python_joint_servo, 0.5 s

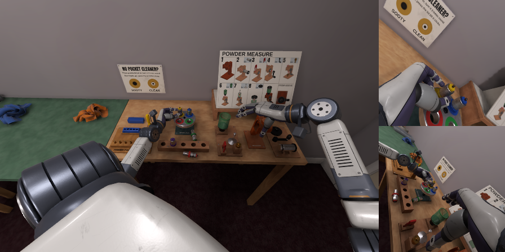R joints 58 1 -46 68 82 -69 -47, 578 149 1055, -1 34 -94, -1 94 34, 96, tips 15 -12 123, 21 106 124, 4 106 125, -13 107 122, -28 104 102. L joints -11 20 27 95 44 -14 64, 534 520 931, 93 -33 -18, -32 -95 6, 14, tips 15 -27 125, 15 -67 126, 7 -45 62, -10 -43 56, -22 -42 51. Torso joints 773. Base. Head 42 47. Camera 110 54 1484, 51 46 -73, 67 -74 0
right.servo_j([1.018, 0.026, -0.799, 1.190, 1.428, -1.211, -0.813])
right.gripper.move(0.096)
right.move_thumb(0.015, -0.012, 0.123)
right.move_index(0.021, 0.106, 0.124)
right.move_middle(0.004, 0.106, 0.125)
right.move_ring(-0.013, 0.107, 0.122)
right.move_little(-0.028, 0.104, 0.102)
left.servo_j([-0.194, 0.344, 0.474, 1.654, 0.772, -0.252, 1.124])
left.gripper.move(0.014)
left.move_thumb(0.015, -0.027, 0.125)
left.move_index(0.015, -0.067, 0.126)
left.move_middle(0.007, -0.045, 0.062)
left.move_ring(-0.010, -0.043, 0.056)
left.move_little(-0.022, -0.042, 0.051)
torso.move(0.773)
base.move(0.000, 0.000, 0.000)
head.move(0.731, 0.816)

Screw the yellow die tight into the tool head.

right.servo_j([1.018, 0.025, -0.798, 1.186, 1.428, -1.211, -0.815])
left.servo_j([0.133, 0.235, 0.478, 1.928, -0.081, -1.337, 1.604])
left.gripper.move(0.020)
left.move_thumb(0.015, -0.023, 0.125)
left.move_index(0.015, -0.071, 0.126)
left.move_middle(0.007, -0.044, 0.073)
left.move_ring(-0.010, -0.041, 0.064)
left.move_little(-0.021, -0.040, 0.058)
head.move(0.729, 0.816)
